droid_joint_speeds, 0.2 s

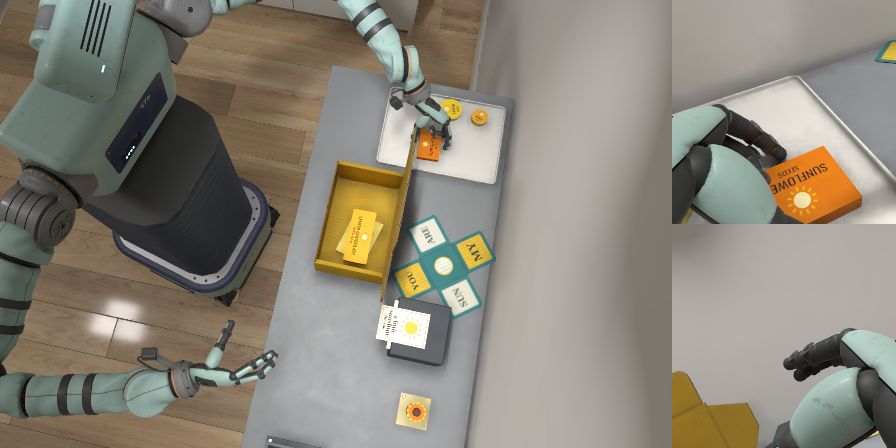R joints 13 82 -8 115 8 18 136, 507 -262 236, 19 97 -13, 95 -15 27, 81, tips 13 -10 103, 18 89 104, 3 90 105. L joints 55 73 -57 87 80 -32 69, 626 323 18, 16 -53 -84, -96 -29 0, 42, tips 13 -2 105, 13 -76 105, 5 -37 63. Torso joints 197. Base. Camera 681 -267 1280, -12 24 -96, 89 45 0

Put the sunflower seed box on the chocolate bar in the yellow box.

[0.00, 0.00, 0.00, 0.00, 0.00, 0.00, 0.00, 0.00, 0.000, 0.000, 0.000, 0.000, 0.000, 0.000, 0.000, 0.000, 0.000, -0.01, -0.02, 0.00, 0.00, -0.04, 0.01, 0.02, 0.48, 0.000, 0.000, 0.000, 0.000, 0.005, 0.000, 0.000, 0.000, 0.000, 0.000, 0.000, 0.000, 0.00]
